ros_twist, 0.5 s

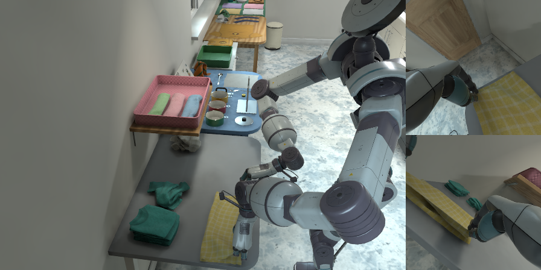R 446 97 803, 39 5 -92, 90 18 39, 0, tips 20 50 154, 30 63 155, 6 60 154. L 460 433 800, 1 -21 -98, 3 -98 21, 0, tips 21 -51 153, 30 -67 155, 6 -62 154. Base. Camera 456 1285 1892, 13 -82 -56, -99 -15 -1

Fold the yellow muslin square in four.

right_twist: {linear: {x: -0.004, y: 0.004, z: -0.004}, angular: {x: 0.00, y: -0.03, z: 0.00}}
right_gripper: {position: 0.000}
right_thumb: {thumb_x: 0.000, thumb_y: 0.000, thumb_z: 0.000}
right_index: {index_x: 0.000, index_y: 0.000, index_z: 0.000}
right_middle: {middle_x: 0.000, middle_y: 0.000, middle_z: 0.000}
left_twist: {linear: {x: -0.002, y: 0.002, z: 0.000}, angular: {x: 0.51, y: 0.01, z: -0.02}}
left_gripper: {position: 0.000}
left_thumb: {thumb_x: 0.000, thumb_y: 0.000, thumb_z: 0.000}
left_index: {index_x: 0.000, index_y: 0.000, index_z: 0.000}
left_middle: {middle_x: 0.000, middle_y: 0.000, middle_z: 0.000}
cmd_vel: {linear: {x: 0.000, y: 0.000}, angular: {z: 0.000}}
